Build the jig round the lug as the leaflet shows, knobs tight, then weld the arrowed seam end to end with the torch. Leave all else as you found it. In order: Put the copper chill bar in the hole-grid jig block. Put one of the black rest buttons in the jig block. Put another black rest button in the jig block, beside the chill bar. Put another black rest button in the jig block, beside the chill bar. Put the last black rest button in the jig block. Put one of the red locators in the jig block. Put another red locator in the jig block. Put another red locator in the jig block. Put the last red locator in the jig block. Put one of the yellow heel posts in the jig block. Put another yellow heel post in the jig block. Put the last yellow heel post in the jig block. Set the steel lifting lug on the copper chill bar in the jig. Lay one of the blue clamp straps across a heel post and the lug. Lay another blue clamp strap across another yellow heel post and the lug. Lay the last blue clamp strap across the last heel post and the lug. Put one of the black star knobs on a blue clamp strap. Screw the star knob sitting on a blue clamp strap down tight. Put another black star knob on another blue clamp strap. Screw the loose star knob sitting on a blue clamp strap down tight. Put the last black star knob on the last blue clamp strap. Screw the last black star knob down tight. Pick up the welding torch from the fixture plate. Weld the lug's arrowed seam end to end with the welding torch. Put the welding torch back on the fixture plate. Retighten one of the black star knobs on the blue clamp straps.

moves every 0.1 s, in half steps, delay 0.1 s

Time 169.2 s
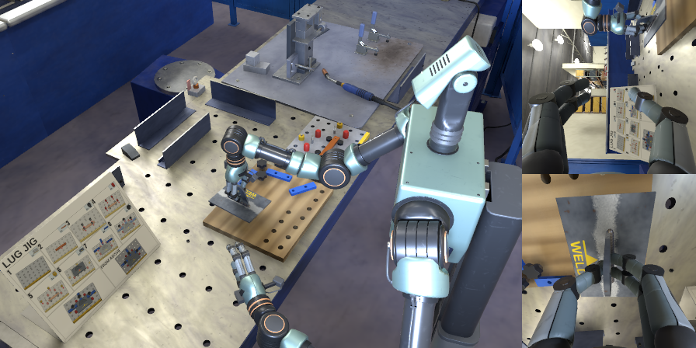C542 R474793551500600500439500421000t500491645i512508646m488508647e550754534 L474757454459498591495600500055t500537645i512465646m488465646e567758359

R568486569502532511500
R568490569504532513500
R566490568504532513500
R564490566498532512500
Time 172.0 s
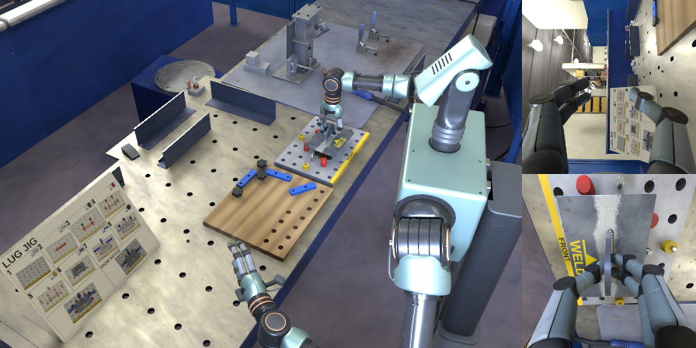C542 R556799638500600500415500552000t500491646i512508646m488507646e626728601 L475757455459498591495600499055t500537645i512465646m488465646e567759360

hold
hold
R503490496
hold
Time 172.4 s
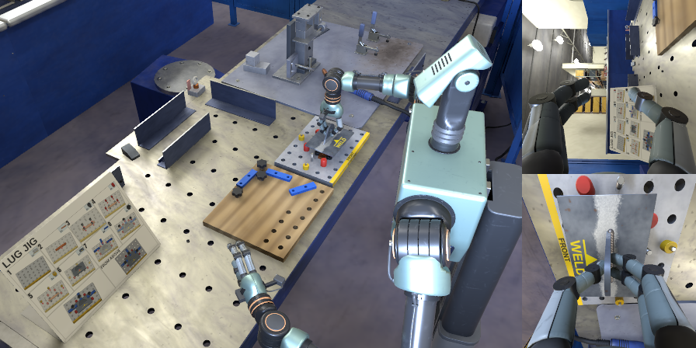C542 R556799638500600500415500552000t500491645i512508646m488507646e626728601 L475757454459498591495600499055t500537645i512465646m488465646e567759360

hold
hold
hold
hold
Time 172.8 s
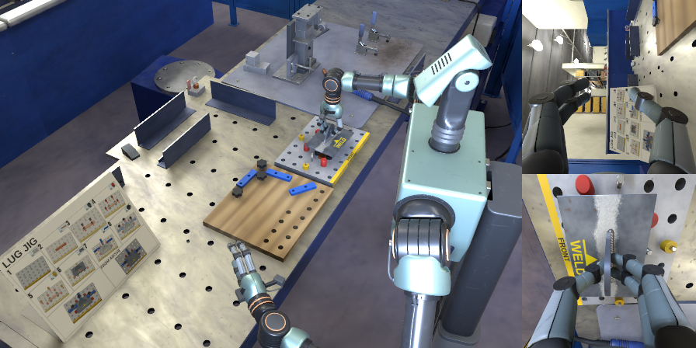C542 R555799638500600500415500552000t500491645i512508646m488507646e626729601 L475757454459498591495600499055t500537645i512465646m488465646e567759360

hold
R502486492
hold
R502486492
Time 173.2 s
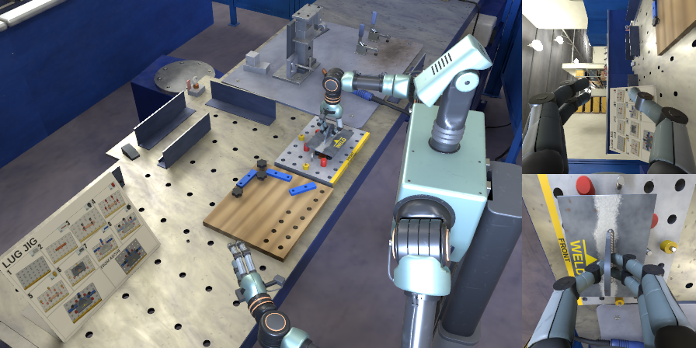C542 R555799637500600500415500552000t500491645i512508646m488507646e626728601 L475757455459498591495600499055t500537645i512465646m488465646e567759360

hold
hold
hold
R501490494498496498500
